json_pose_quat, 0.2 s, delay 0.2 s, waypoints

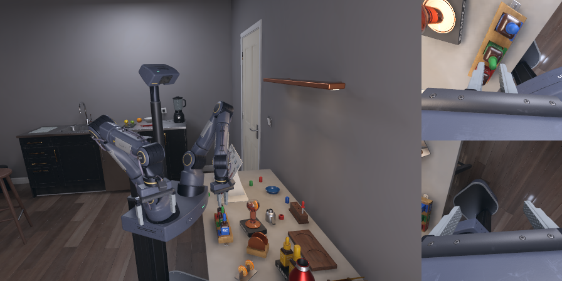R 240 -411 328, 0 0 -100, -50 -87 0, 110. L 304 37 153, 2 0 -100, -62 -78 -1, 25. Base. Camera 759 -1059 808, -41 88 -26, 91 41 -4
{"right": {"position": [0.240, -0.411, 0.328], "rotation": [0.001, -0.966, 0.259, 0.000], "gripper": 0.110}, "left": {"position": [0.304, 0.037, 0.153], "rotation": [0.002, -0.944, 0.330, -0.011], "gripper": 0.025}, "base": [0.000, 0.000, 0.000]}

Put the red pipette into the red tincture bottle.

{"right": {"position": [0.239, -0.410, 0.328]}, "left": {"position": [0.319, 0.046, 0.191], "rotation": [0.000, -0.955, 0.297, -0.020]}}
